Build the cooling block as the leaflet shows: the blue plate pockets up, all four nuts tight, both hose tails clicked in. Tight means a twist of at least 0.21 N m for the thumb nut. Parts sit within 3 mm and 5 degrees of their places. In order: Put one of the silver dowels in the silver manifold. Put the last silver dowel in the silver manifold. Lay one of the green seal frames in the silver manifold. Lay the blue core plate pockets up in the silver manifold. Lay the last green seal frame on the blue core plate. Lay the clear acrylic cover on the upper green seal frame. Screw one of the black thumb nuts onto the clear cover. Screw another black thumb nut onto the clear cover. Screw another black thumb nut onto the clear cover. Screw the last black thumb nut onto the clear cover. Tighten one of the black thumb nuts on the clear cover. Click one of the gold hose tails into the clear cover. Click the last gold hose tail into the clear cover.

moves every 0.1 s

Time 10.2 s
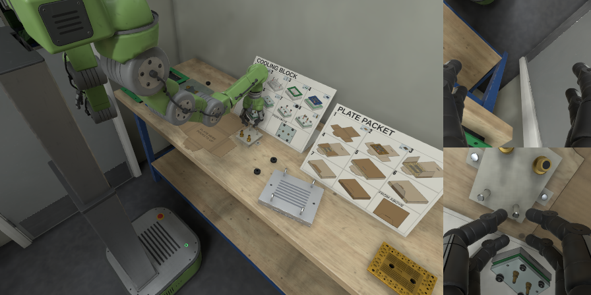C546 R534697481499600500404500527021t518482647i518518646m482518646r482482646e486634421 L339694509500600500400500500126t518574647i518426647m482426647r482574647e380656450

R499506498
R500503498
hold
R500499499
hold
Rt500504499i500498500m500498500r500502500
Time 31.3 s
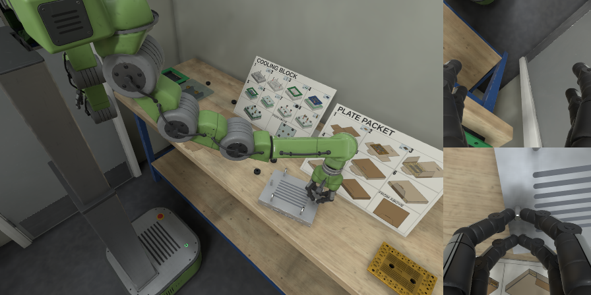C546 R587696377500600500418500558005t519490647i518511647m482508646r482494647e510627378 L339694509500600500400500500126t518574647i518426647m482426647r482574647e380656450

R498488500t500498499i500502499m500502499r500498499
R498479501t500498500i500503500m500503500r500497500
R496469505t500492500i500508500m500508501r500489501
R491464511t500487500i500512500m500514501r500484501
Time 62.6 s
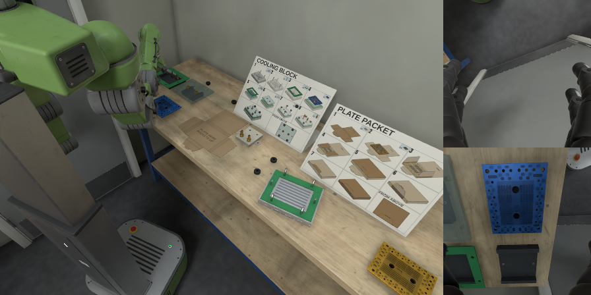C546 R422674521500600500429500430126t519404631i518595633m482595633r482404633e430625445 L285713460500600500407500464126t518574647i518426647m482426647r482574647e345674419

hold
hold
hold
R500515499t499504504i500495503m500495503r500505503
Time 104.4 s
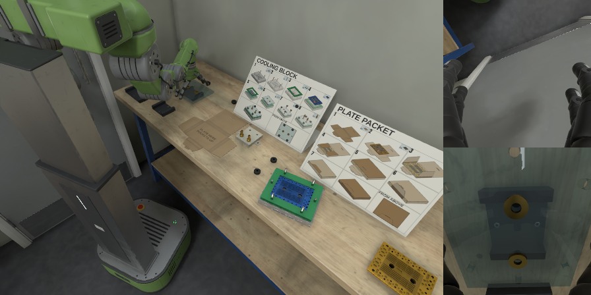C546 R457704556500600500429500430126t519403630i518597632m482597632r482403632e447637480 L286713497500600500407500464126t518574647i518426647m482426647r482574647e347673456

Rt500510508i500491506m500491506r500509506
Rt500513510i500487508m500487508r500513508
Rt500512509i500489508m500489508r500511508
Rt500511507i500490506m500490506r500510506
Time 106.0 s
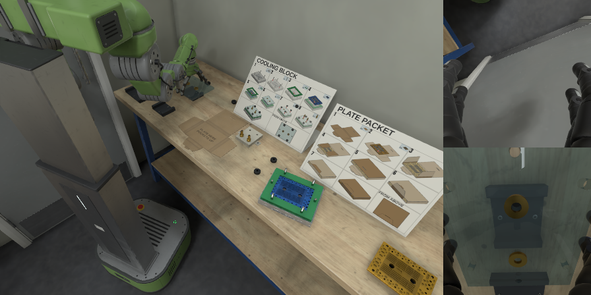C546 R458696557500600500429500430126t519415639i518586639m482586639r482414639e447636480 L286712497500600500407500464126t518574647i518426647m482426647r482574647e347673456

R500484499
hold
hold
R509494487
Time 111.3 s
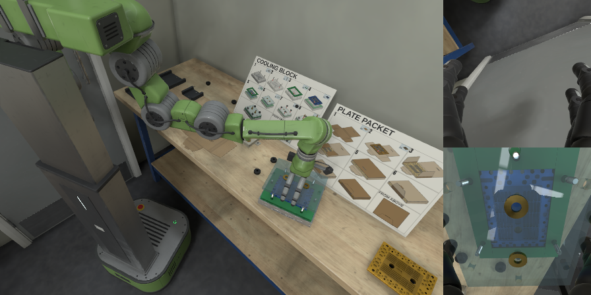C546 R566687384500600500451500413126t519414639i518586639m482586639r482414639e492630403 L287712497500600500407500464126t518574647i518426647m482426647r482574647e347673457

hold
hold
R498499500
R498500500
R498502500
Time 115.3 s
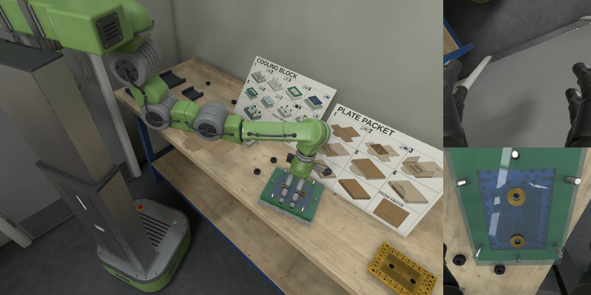C546 R566687384500600500451500413126t519404631i518596633m482596633r482404632e491631403 L287712497500600500407500464126t518574647i518426647m482426647r482574647e347673457

R499478500
R499492500
hold
hold
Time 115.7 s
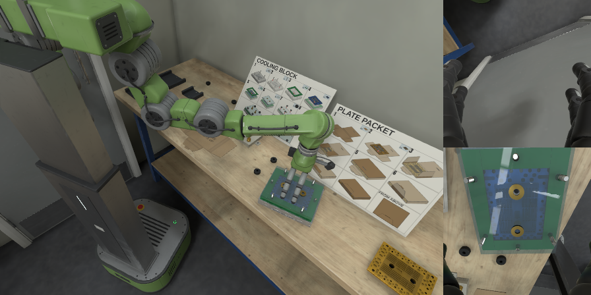C546 R566681384500600500451500413126t519404631i518596633m482596633r482404632e492628403 L287712497500600500407500464126t518574647i518426647m482426647r482574647e347673457

hold
hold
R489496510500499500500t500506505i500495503m500494503r500506503
R479494521t500512509i500489507m500489507r500511507
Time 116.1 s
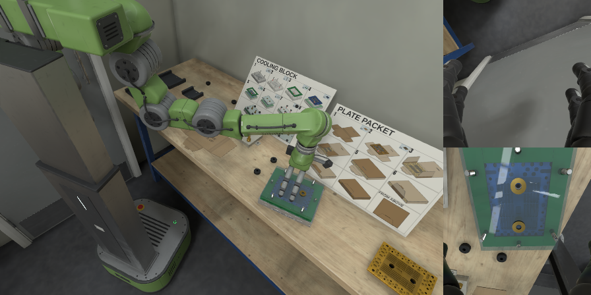C546 R563681386500600500452500412126t519407634i518594634m482594634r482406634e490628404 L287712497500600500407500464126t518574647i518426647m482426647r482574647e347673457

R471493529499498500500t500513510i500488508m500488508r500512508
R467493534500497500500t500512508i500490507m500489508r500511508
R465496537t500511507i500489507m500488508r500512508
R465499537500498501500t500510505i500487507m500488507r500513507
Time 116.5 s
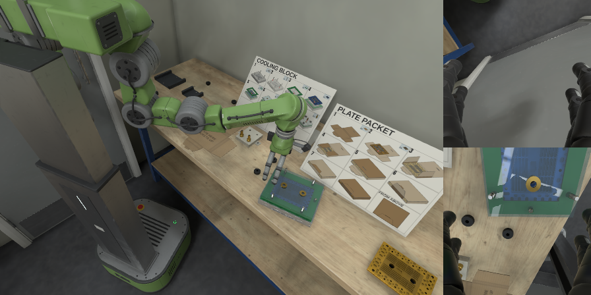C546 R549679401501600499454500411126t519422645i518581643m482580643r482420643e476632411 L287712497500600500407500464126t518574647i518426647m482426647r482574647e347673457

R466501534500498501500t500508503i500487505m500487504r500514504e469509513
R470503531501498501500t500507501i500488503m500487502r500513502e473511510
R478509523501498501500i500490501m500488500r500511500e480512507
R485515515t500503500i500488500m500488500r500512500e487512504 Le499500500
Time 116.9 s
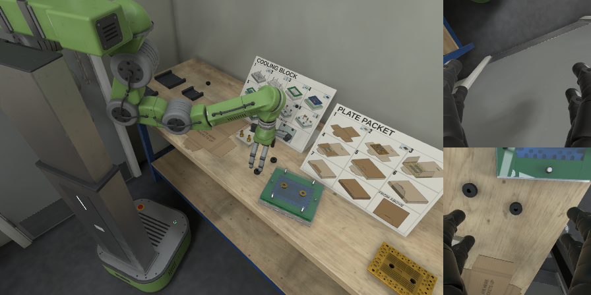C546 R537681413501600499457500410119t519431647i518566647m482564647r482436647e463637416 L286712497500600500407500464126t518574647i518426647m482426647r482574647e347674457

R492517508t500504500i500489500m500488500r500512500
R498514502t500508500i500489500m500488500r500512500
R500507500t500510500i500489500m500488500r500512500
Rt500510500i500488500m500488500r500512500
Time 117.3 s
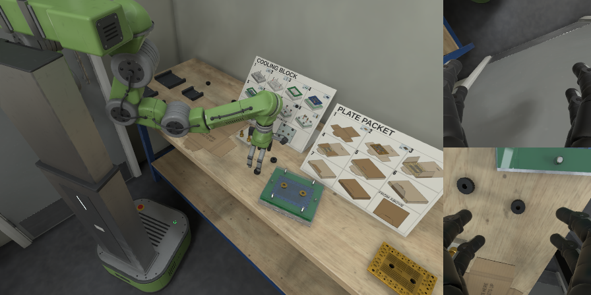C546 R536686415500600500457500410096t519440647i518552647m482550647r482450646e461641416 L287712497500600500407500464126t518574647i518426647m482426647r482574647e347674457

R499500499t500509500i500489500m500488500r500512500
Rt500509500i500488500m500488500r500512500
Rt500510500i500488500m500488500r500512500
Rt500510500i500488500m500488500r500512500
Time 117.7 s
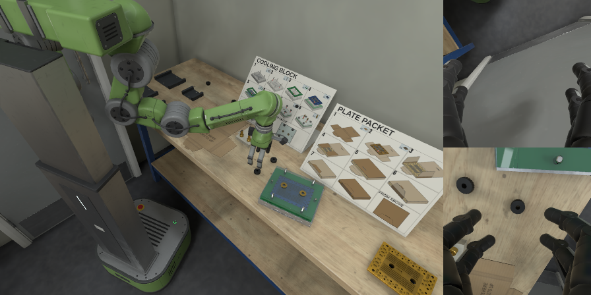C546 R536686415500600500457500410071t519452647i518539647m482536647r482464647e461641416 L287712497500600500407500464126t518574647i518426647m482426647r482574647e347674457

R500500499t500510500i500488500m500488500r500512500
R501501499t500510500i500488500m500488500r500512500
Rt500511500i500488500m500489500r500511500
Rt500512500i500493500m500495500r500505500
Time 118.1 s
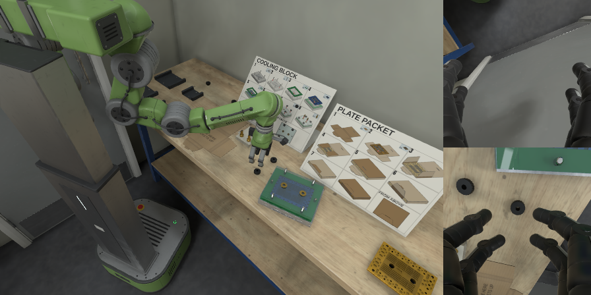C546 R537687414500600500457500410045t519465647i518525647m482523647r482477647e461641416 L287712497500600500407500464126t518574647i518426647m482426647r482574647e347674457

Rt500512500i500494500m500496500r500504500
Rt500512500i500496500
Rt500503499i500494499m500494499r500506499
Rt500509497i500484495m500485495r500515495
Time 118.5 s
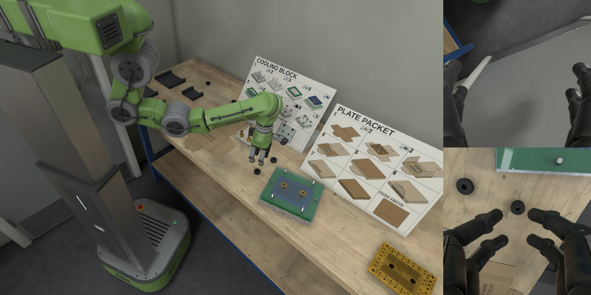C546 R536687414500600500457500410028t519476646i518519646m482519646r482482646e461641416 L287712497500600500407500464126t518574647i518426647m482426647r482574647e347674457

R499504500t500504500i500499500m500501500r500499500
R499519499t500509498i500491497m500492497r500508497
R500531499t500500501i500508502m500508502r500492502
R500532499t500499501r500495502
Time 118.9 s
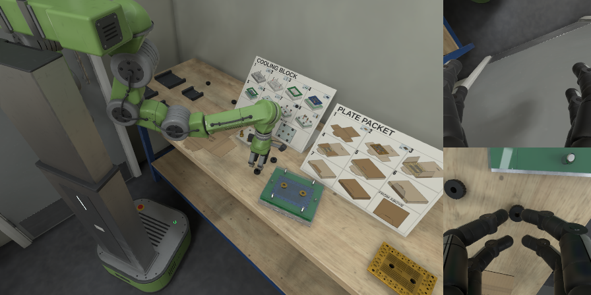C546 R536696414500600500457500410016t519482645i518514645m482515645r482485645e461645416 L287712497500600500407500464126t518574647i518426647m482426647r482574647e347674457

R500528499500500500500m500507502
R499523499
R499517499
R499510499r500499500
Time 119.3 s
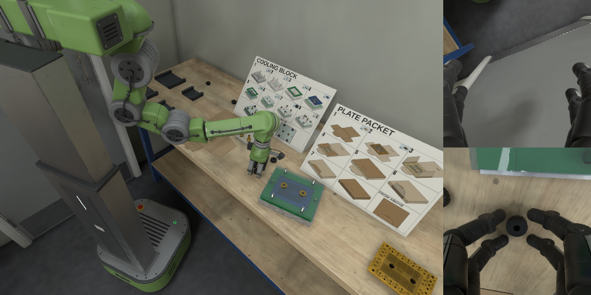C546 R536705414499600500457500410024t519480647i518520646m482520646r482481647e460649416 L287712497500600500407500464126t518574647i518426647m482426647r482574647e347674457

R500505500
R500502500
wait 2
Rt500504500i500497500m500497500r500504500
Rt500505500i500496500m500496500r500505500
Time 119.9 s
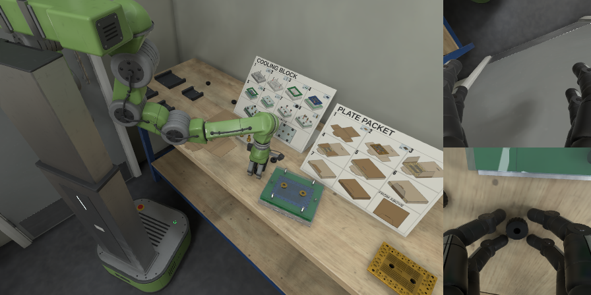C546 R536706414500600500457500410023t519481647i518520646m482519646r482480647e460650416 L287712497500600500407500464126t518574647i518426647m482426647r482574647e347674457

Rt500505500m500496500r500505500
Rt500505500i500496500m500496500r500505500
Rt500505500i500496500m500496500r500505500
Rt500505500i500496500m500496500r500505500
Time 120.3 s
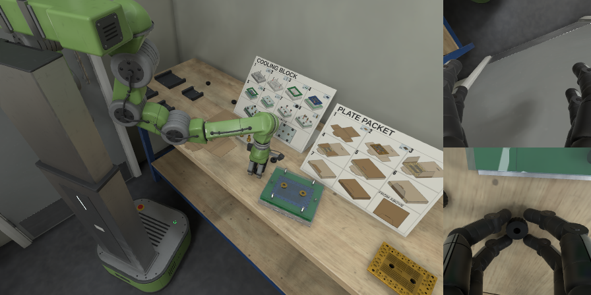C546 R536706414500600500457500410012t519487647i518515646m482515646r482486647e460650416 L287712497500600500407500464126t518574647i518426647m482426647r482574647e347674457

Rt500505500i500496500m500496500r500506500
Rt500505500i500496500m500496500r500506500
Rt500505500i500496500m500496500r500506500
Rt500502500i500496500m500495500r500505499
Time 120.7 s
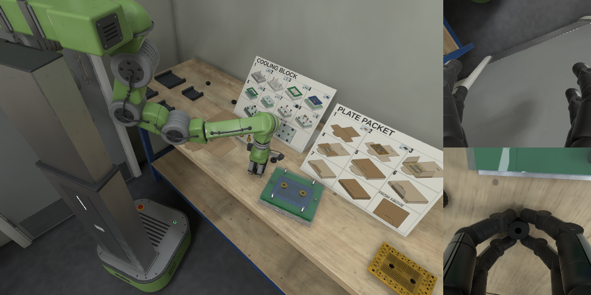C546 R536706414500600500457500410002t519493647i518511647m482511647r482492647e460650416 L287712497500600500407500464126t518574647i518426647m482426647r482574647e347674457

Rt500499500i500495500m500501500r500504499
Ri500495500m500501500
Ri500494499
Rt500506497i500495497m500492497r500506497
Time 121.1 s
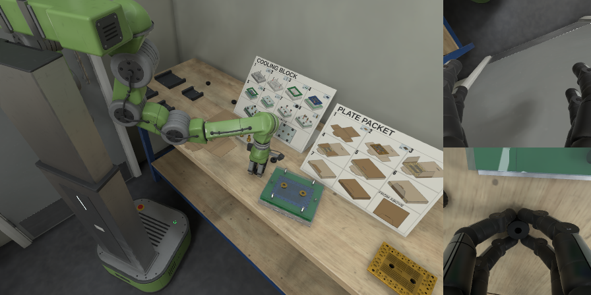C546 R536706414500600500457500410001t519491647i518508647m482512647r482493647e460650416 L287712497500600500407500464126t518574647i518426647m482426647r482574647e347674457

Rt500510496i500489494m500486495r500512494
R499499500t500513494i500486492m500483492r500517491
R500495500r500516492
R500490499t499509496m500486494
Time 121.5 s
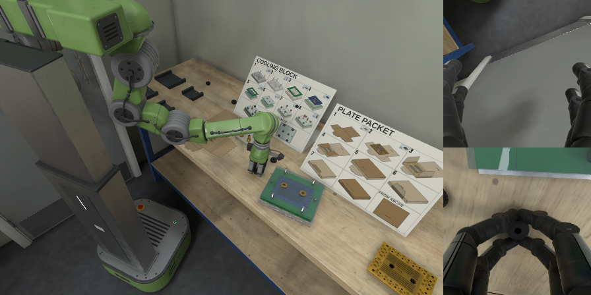C546 R536705414500600500457500410000t519497645i518505645m482507645r482495646e460650416 L287712497500600500407500464126t518574647i518426647m482426647r482574647e347674457

R499486499
R499482499i500489495
R500478500
R500480500
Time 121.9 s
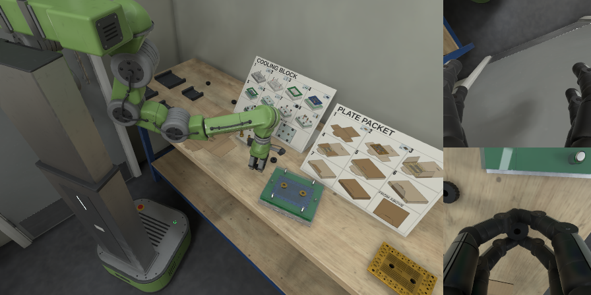C546 R536698414500600500457500410000t519498645i518505645m482507646r482495646e460647416 L287712497500600500407500464126t518574647i518426647m482426647r482574647e347674457

R500489500
Rt499507497
hold
hold
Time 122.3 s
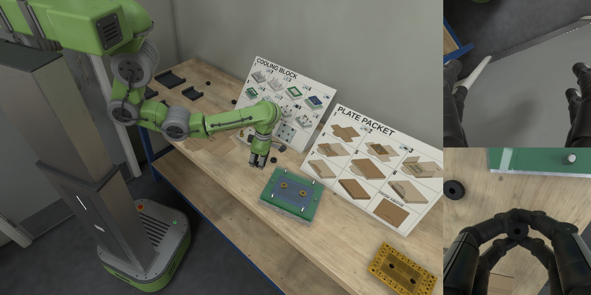C546 R536695414500600500457500410000t519498645i518505645m482507646r482495646e461645416 L287712497500600500407500464126t518574647i518426647m482426647r482574647e347674457

R500486492500498500500
R501473485500496500500i500488494m500486493
R502464479500495500500
R502461472500494500500
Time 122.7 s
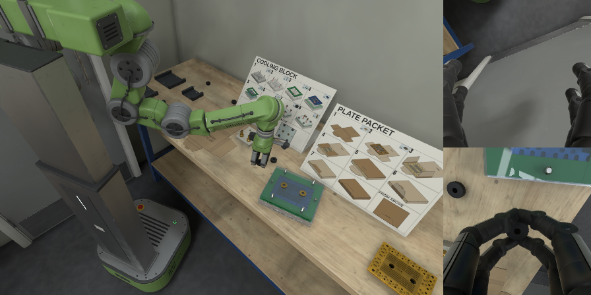C546 R537685408500600500462500408000t519498645i518505645m482507646r482495646e462640415 L287712497500600500407500464126t518574647i518426647m482426647r482574647e347674457

R503467464500494500500e512480490
R504477458500494501500e514485487
R505489455500494501500
R505497456499495500500
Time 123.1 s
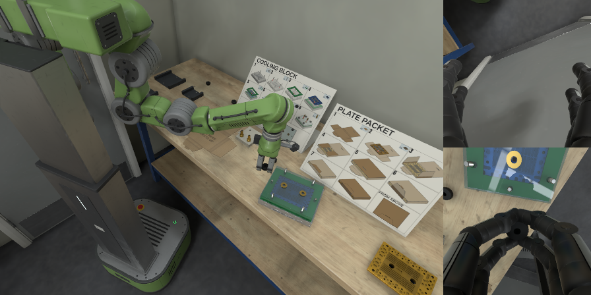C546 R539675391500600501470501404000t519498645i518505645m482507646r482495646e467633409 L286712497500600500407500464126t518574647i518426647m482426647r482574647e347673457

R504502462499496500500
R502504471499496500500
R501507483
R500509493
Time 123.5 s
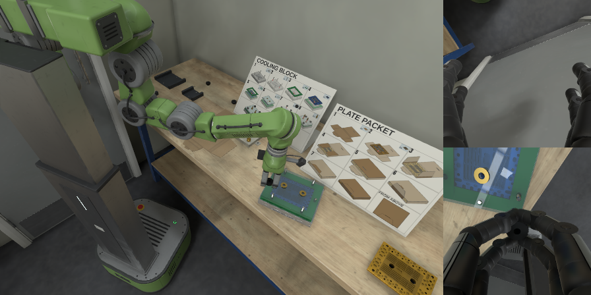C546 R540677378499600500476500403000t519498645i518505645m482507646r482495646e471632404 L287712497500600500407500464126t518574647i518426647m482426647r482574647e347673457

R500506498
hold
hold
hold
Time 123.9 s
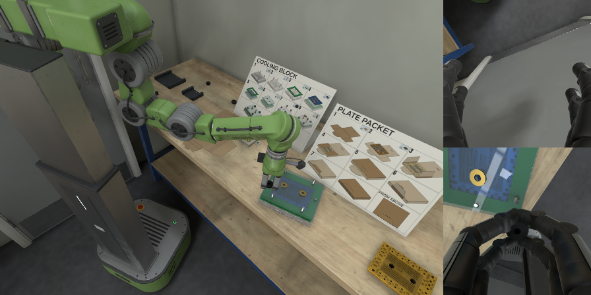C546 R540679377500600499475499403000t519498645i518505645m482507646r482495646e471633404 L287712497500600500407500464126t518574647i518426647m482426647r482574647e347673457

hold
R499499500
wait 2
R509507499501500500500
R517515497
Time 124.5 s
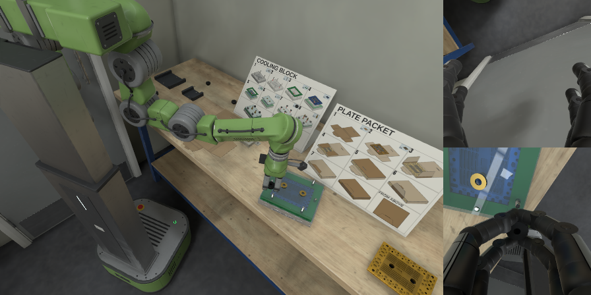C546 R543681377499600500475500403000t519498645i518505645m482507646r482495646e472634404 L286712497500600500407500464126t518574647i518426647m482426647r482574647e347673457

R513516497
R505513499500500499500
R500508500
R498504500
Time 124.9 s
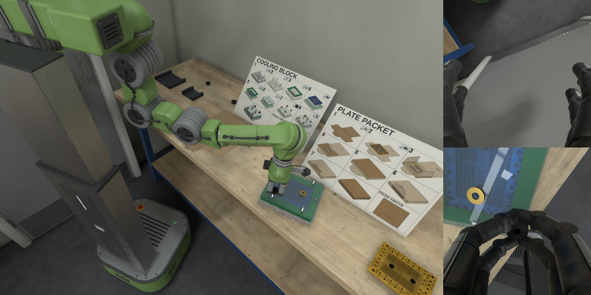C546 R546686376500600500476500403000t519498645i518505645m482507646r482495646e475636403 L287712497500600500407500464126t518574647i518426647m482426647r482574647e347673457

hold
hold
hold
hold
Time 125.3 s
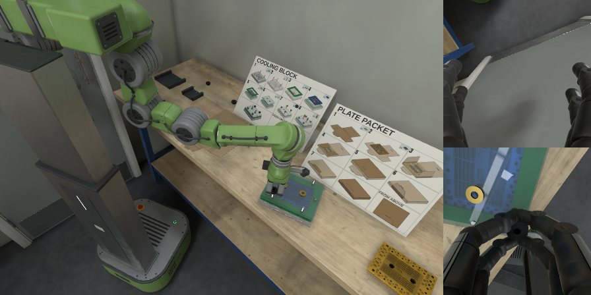C546 R545687377500600500475500403000t519498645i518505645m482507646r482495646e474637403 L287712497500600500407500464126t518574647i518426647m482426647r482574647e347673457

R500501500
R500502499
R500502499
R500502499
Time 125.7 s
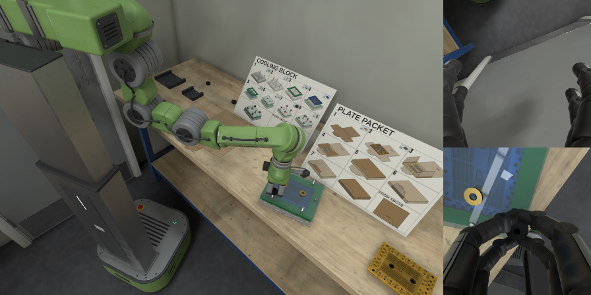C546 R546688376500600500476500403000t519498645i518505645m482507646r482495646e475637403 L287712497500600500407500464126t518574647i518426647m482426647r482574647e347673457

R499503500
R499504500
R499504500m500486494
R500503500
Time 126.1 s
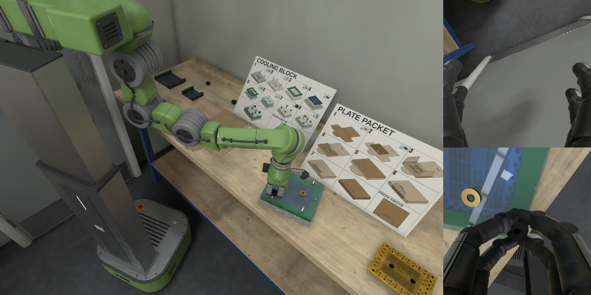C546 R546689376500600500476500403000t519498645i518505645m482507646r482495646e474638403 L287712497500600500407500464126t518574647i518426647m482426647r482574647e347673457

R500503500
R500503500
R499504500
R499504500
